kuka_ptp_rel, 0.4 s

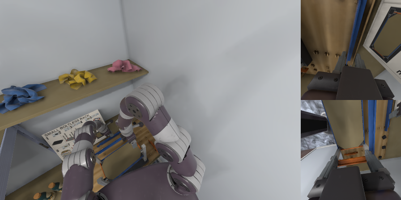R joints -35 32 -3 125 -5 26 -70, 343 2 332, 1 -3 -100, 94 34 0, 85. L joints 5 91 3 48 24 37 85, 592 180 78, 9 -24 -97, 94 34 0, 31. Torso joints 988. Base. Camera 22 -25 988, 68 -23 -69, -32 -95 0

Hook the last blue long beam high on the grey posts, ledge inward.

R: PTP_REL {A1 1.31, A2 -0.23, A3 0.64, A4 0.86, A5 0.77, A6 -1.63, A7 1.74}
R: GRIP(75.3)
L: PTP_REL {A1 -0.71, A2 6.74, A3 -2.53, A4 -6.70, A5 -1.28, A6 2.10, A7 2.31}
